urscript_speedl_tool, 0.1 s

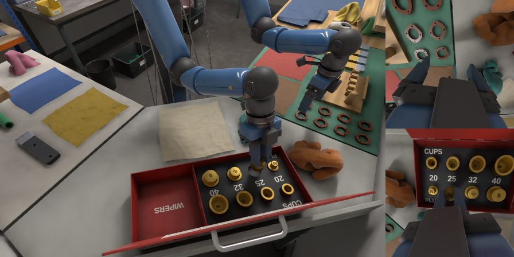R 180 504 303, 14 93 -33, -91 0 -41, 23. L 417 520 546, 0 100 0, -77 0 -64, 94. Base. Camera 625, -1 77 64, 100 2 0

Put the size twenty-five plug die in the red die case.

speedl(in_tool([-0.015, 0.000, 0.033, 0.00, 0.00, 0.00]), a=5) # right
rq_move(255) # right
speedl(in_tool([0.000, 0.000, 0.000, 0.00, 0.00, 0.00]), a=5) # left
rq_move(0) # left
set_base([0.000, 0.000, 0.00])
